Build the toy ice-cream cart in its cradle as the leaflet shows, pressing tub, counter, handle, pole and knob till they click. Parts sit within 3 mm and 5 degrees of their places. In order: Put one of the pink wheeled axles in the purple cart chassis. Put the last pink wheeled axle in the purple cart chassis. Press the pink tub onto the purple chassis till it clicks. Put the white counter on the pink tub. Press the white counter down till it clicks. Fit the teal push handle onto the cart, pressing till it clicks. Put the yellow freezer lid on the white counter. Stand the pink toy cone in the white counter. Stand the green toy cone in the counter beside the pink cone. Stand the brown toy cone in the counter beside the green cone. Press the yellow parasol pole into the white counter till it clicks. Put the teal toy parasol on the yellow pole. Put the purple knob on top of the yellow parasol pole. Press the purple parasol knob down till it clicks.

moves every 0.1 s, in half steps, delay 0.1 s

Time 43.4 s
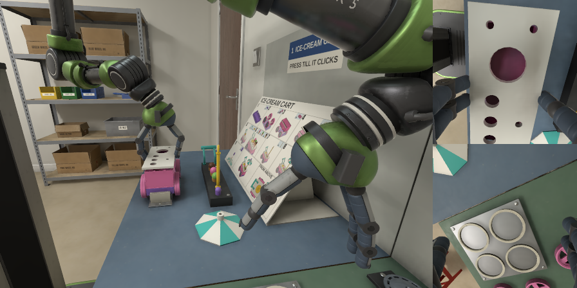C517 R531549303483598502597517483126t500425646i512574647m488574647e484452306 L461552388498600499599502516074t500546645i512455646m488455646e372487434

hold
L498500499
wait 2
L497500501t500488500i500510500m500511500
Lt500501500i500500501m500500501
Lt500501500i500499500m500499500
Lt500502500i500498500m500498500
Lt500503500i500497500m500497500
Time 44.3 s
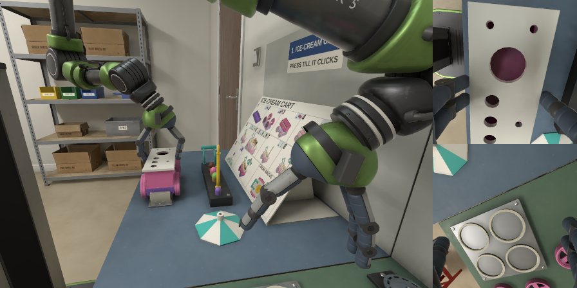C517 R530549303483598502597517483126t500425646i512574647m488574647e484452306 L461553388498600499599502516079t500548645i512453647m488453647e373487433

Lt500506500i500494500m500494500
Li500496500m500496500
hold
Lt500500501
hold
L497490501
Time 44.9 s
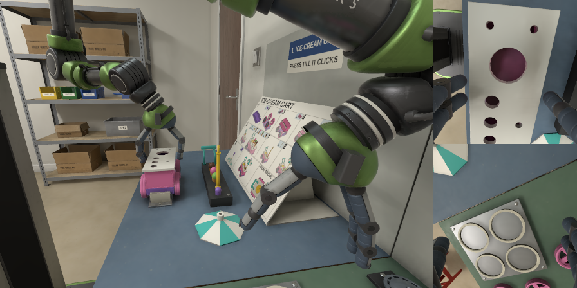C517 R531549303483598502597517483126t500425646i512574647m488574647e484452306 L461553388498600499599502516088t500554645i512448647m488448647e373487433

L498472499501498496500
L498468499
L497478501
hold
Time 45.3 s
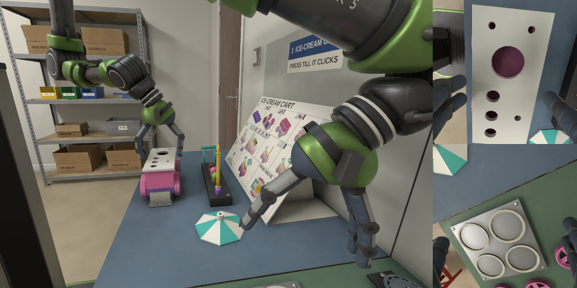C517 R531549303483598502597518483126t500425646i512574647m488574647e484452306 L461549388500600499599501517088t500553646i512448647m488448647e372486434

L497498501
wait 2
Lt500493500i500508500m500508500
Lt500489500i500511500m500512500
Lt500489500i500511500m500512500
